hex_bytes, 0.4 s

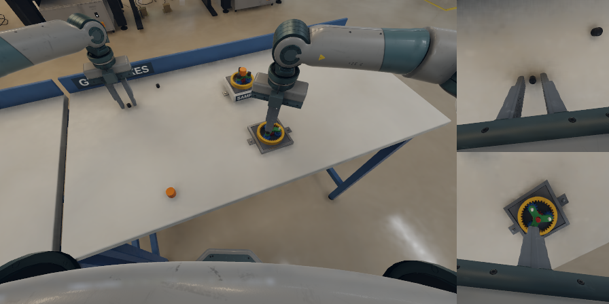R 127 490 405, 0 100 0, 94 0 -33, 0. L -373 545 563, 0 100 0, 94 0 35, 32. Base. Camera 563, 0 84 54, 100 0 0

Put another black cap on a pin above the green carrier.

800800800800800800FFF8077F8805800800800FAD800800800
